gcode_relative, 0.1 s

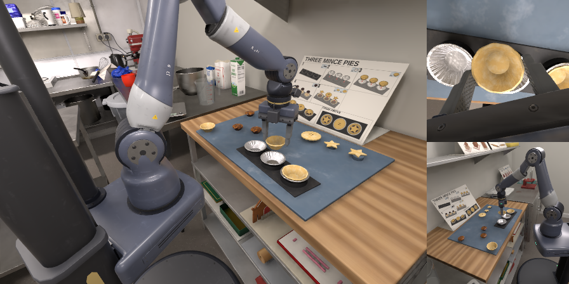R 407 -220 89, 0 0 -100, -2 -100 0, 65. Base. Camera -183 -424 437, 68 54 -49, 58 -81 -9

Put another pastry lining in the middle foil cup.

G91 G1 X-9.3 Y-1.0 Z0.3 A0.0 B0.0 C0.0 S63.9
